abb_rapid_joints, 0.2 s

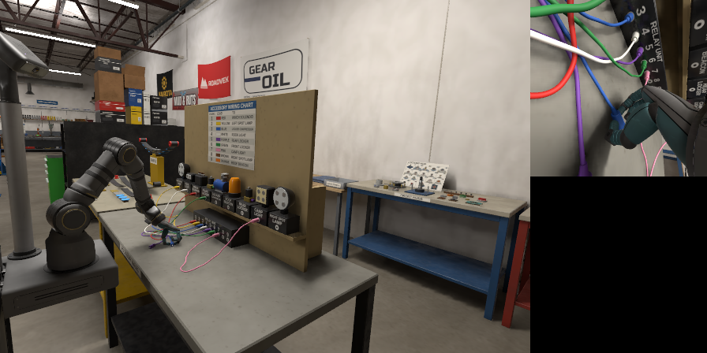R joints -9 34 26 120 -81 56 104, 433 99 881, -11 -39 -91, 96 -28 0, 6, tips 15 26 91, 15 51 92, 6 36 63. Torso joints 581. Base. Camera -17 -1058 1383, 64 76 -15, 77 -64 4
MoveAbsJ [-9.5,33.6,25.9,119.6,-81.4,56.2,104.2], vmax, fine, tool0;
g_MoveTo 5.6;
Set_thumb [14.8,25.6,90.6];
Set_index [14.9,51.2,92.0];
Set_middle [5.5,36.4,62.5];
Set_torso [581.5];
Set_base [0.0,0.0,0.0];

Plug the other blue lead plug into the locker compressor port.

g_MoveTo 2.6;
Set_thumb [14.8,26.9,90.5];
Set_index [14.9,48.7,91.8];
Set_middle [5.5,36.4,62.6];
Set_base [0.0,-0.1,0.0];
